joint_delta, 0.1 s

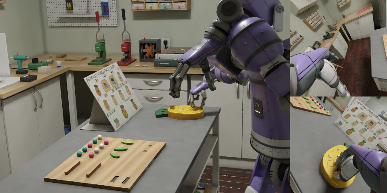R joints -38 36 89 49 88 -78 -80, -93 -704 913, 0 0 -100, 95 -31 0, 18, tips 15 29 124, 24 62 125, 6 61 125, -10 41 65. L joints 90 52 -34 119 70 -114 48, 427 234 1281, 0 0 -100, -100 0 0, 96, tips 15 12 123, 21 -106 124, 4 -106 125, -13 -107 122. Torso joints 517. Base. Camera 953 1235 1569, -35 -90 -26, -93 37 -4

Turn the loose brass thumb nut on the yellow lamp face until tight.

R511414489656427609740484t503530488i498489495m499489494r500500497 L501498499499499500500500 B500500500
